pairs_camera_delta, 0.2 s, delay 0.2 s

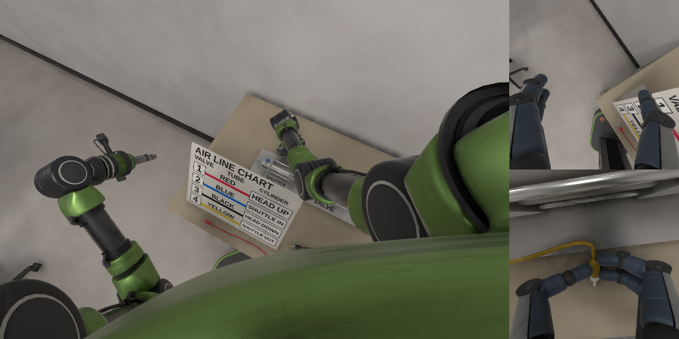R 161 -58 1083, -2 39 92, -86 -47 18, 6, tips 0 -11 124, 12 12 128, -12 12 128. L -382 -13 711, -27 -3 96, 91 -34 25, 126, tips 0 75 145, 12 -74 147, -12 -74 147. Base. Head -19 67. Camera 1822, 0 -40 -92

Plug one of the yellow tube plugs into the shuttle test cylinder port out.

R: position x=+0 y=+0 z=+0 grip=-5 thumb thumb_x=+0 thumb_y=+5 thumb_z=+0 index index_x=+0 index_y=-6 index_z=-2 middle middle_x=+0 middle_y=-6 middle_z=-2 | L: position x=+0 y=+0 z=+0 | base forward=+0 left=+0 turn_left=+0.0
